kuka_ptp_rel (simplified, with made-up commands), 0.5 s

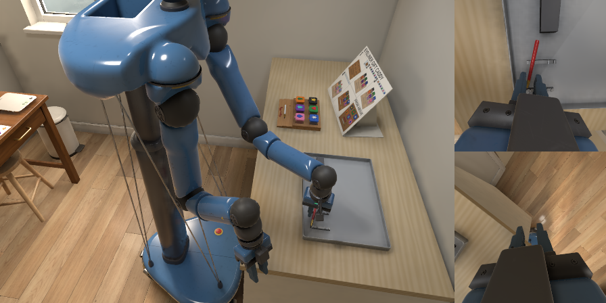R joints 40 -6 136 0 -114 0, 331 -428 960, 22 -18 -96, -64 -77 0, 28. L joints -42 36 62 -8 -103 118, 507 -128 880, 3 15 -99, 98 -21 0, 19. Torso joints 697. Base. Camera 335 -897 1840, -14 73 -67, 99 17 -1

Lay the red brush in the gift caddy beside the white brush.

R: PTP_REL {A1 0.25, A2 0.08, A3 -0.18, A4 0.14, A5 0.06, A6 -0.16}
L: PTP_REL {A1 0.02, A2 -0.01, A3 -2.66, A4 -0.15, A5 2.47, A6 0.24}
